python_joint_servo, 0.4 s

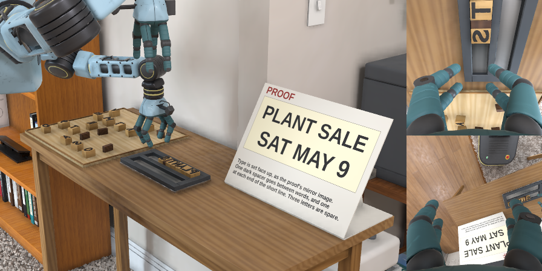R joints 134 75 -105 125 -64 106 143, 343 -280 425, 0 0 -100, 0 100 0, 112, tips 19 -66 131, 19 66 131, -19 66 131, -19 -66 131. L joints 31 33 -48 96 42 -95 63, 451 178 70, 1 3 -100, -94 -35 -2, 43, tips 19 30 131, 19 -30 131, -19 -29 131, -19 29 131. Torso joints 738. Base. Camera 47 -1586 736, 28 90 -34, 95 -30 0
right.servo_j([2.343, 1.304, -1.826, 2.185, -1.116, 1.853, 2.493])
right.gripper.move(0.112)
right.move_thumb(0.019, -0.066, 0.131)
right.move_index(0.019, 0.066, 0.131)
right.move_middle(-0.019, 0.066, 0.131)
right.move_ring(-0.019, -0.066, 0.131)
left.servo_j([0.541, 0.568, -0.840, 1.677, 0.735, -1.661, 1.108])
left.gripper.move(0.043)
left.move_thumb(0.019, 0.030, 0.131)
left.move_index(0.019, -0.030, 0.131)
left.move_middle(-0.019, -0.029, 0.131)
left.move_ring(-0.019, 0.029, 0.131)
torso.move(0.738)
base.move(0.000, 0.000, 0.000)

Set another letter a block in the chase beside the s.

right.servo_j([2.344, 1.302, -1.825, 2.183, -1.115, 1.855, 2.493])
left.servo_j([0.418, 0.922, -0.708, 1.746, 0.919, -1.539, 0.858])
left.move_thumb(0.019, 0.029, 0.131)
